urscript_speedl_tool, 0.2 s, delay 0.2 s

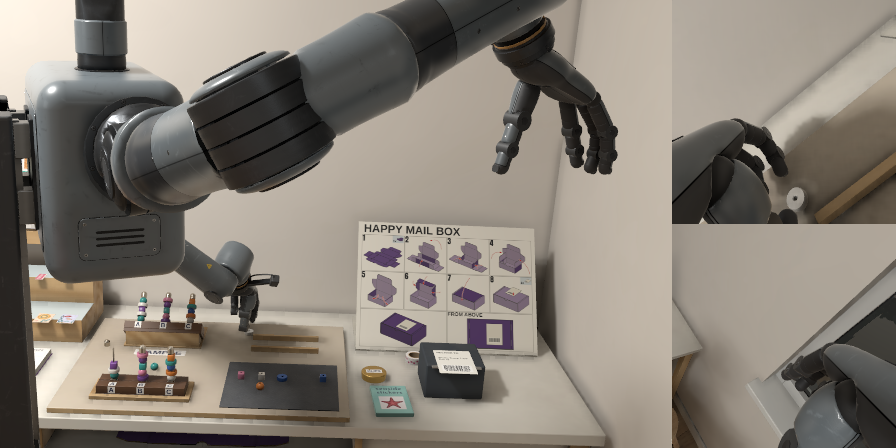R 251 175 893, 0 100 0, 92 0 40, 96, tips 17 -13 122, 29 106 123, 6 107 125, -18 107 121. L -169 750 1673, 1 100 0, -2 0 -100, 18, tips 17 -22 108, 26 -70 109, 6 -43 74, -13 -40 66. Base. Camera 782, 1 28 96, 100 -5 0

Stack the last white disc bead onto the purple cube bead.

speedl(in_tool([0.000, 0.000, 0.000, 0.00, 0.00, 0.00]), a=5) # right
rq_move(0) # right
set_thumb([0.000, 0.000, 0.000]) # right
set_index([0.000, 0.000, 0.000]) # right
set_middle([0.000, 0.000, 0.000]) # right
set_ring([0.000, 0.000, 0.000]) # right
speedl(in_tool([-0.002, -0.007, 0.037, 0.00, 0.00, 0.00]), a=5) # left
rq_move(207) # left
set_thumb([0.000, 0.000, 0.000]) # left
set_index([0.000, 0.000, 0.000]) # left
set_middle([0.000, 0.000, 0.000]) # left
set_ring([0.000, 0.000, 0.000]) # left
set_base([0.000, 0.000, 0.00])
